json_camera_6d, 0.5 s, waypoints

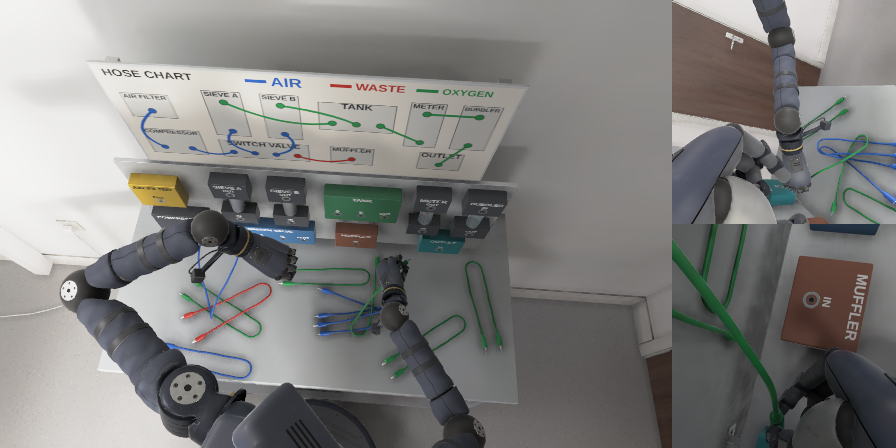R 190 120 1427, 62 -26 74, -66 -68 31, 1, tips 15 35 124, 16 58 126, 6 44 66, -10 40 59, -21 40 53. L -121 94 1137, 26 8 96, -80 -54 26, 19, tips 16 -23 124, 16 -71 125, 6 -43 74, -10 -41 66, -22 -39 59. Base. Camera 1442, -1 -42 -91
{"right": {"position": [0.190, 0.120, 1.427], "rotation": [-0.424, 0.685, 0.592, -0.664, -0.680, 0.311], "gripper": 0.001, "thumb": [0.015, 0.035, 0.124], "index": [0.016, 0.058, 0.126], "middle": [0.006, 0.044, 0.066], "ring": [-0.010, 0.040, 0.059], "little": [-0.021, 0.040, 0.053]}, "left": {"position": [-0.121, 0.094, 1.137], "rotation": [-0.543, 0.836, 0.080, -0.798, -0.543, 0.261], "gripper": 0.019, "thumb": [0.016, -0.023, 0.124], "index": [0.016, -0.071, 0.125], "middle": [0.006, -0.043, 0.074], "ring": [-0.010, -0.041, 0.066], "little": [-0.022, -0.039, 0.059]}, "base": [0.000, 0.000, 0.000]}

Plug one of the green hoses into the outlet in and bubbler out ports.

{"right": {"position": [0.162, 0.128, 1.290], "rotation": [-0.242, 0.774, 0.585, -0.882, -0.426, 0.200], "gripper": 0.000, "thumb": [0.019, 0.062, 0.112], "index": [0.022, 0.031, 0.113], "middle": [0.007, 0.045, 0.063], "ring": [-0.010, 0.041, 0.057], "little": [-0.021, 0.041, 0.051]}, "left": {"position": [-0.121, 0.094, 1.137], "rotation": [-0.544, 0.836, 0.080, -0.798, -0.544, 0.260], "gripper": 0.019, "thumb": [0.015, -0.023, 0.124], "index": [0.015, -0.071, 0.125], "middle": [0.006, -0.043, 0.074], "ring": [-0.010, -0.040, 0.066], "little": [-0.022, -0.039, 0.059]}, "base": [0.000, 0.000, 0.000]}
